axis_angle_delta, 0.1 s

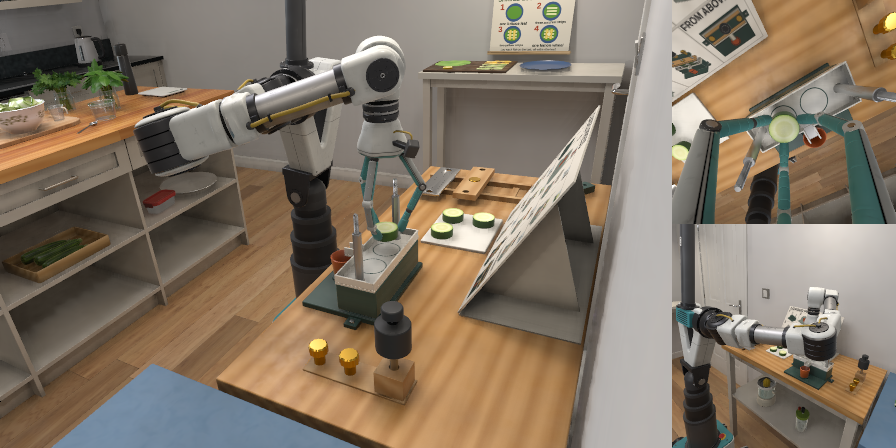R 430 -390 116, 0 0 -100, -86 -50 0, 43, tips 0 -27 199, 25 14 199, -24 14 199. Base. Camera 786 -1133 539, -47 76 -44, 87 49 -8

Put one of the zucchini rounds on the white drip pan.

position: 0.0 0.0 -0.3; rotation: 0.71 -0.53 -0.47 0.1; gripper: 2.8; thumb: 0.0 0.8 -0.2; index: -1.1 -0.6 -0.3; middle: 1.1 -0.7 -0.3
base: 0.0 0.0 0.0
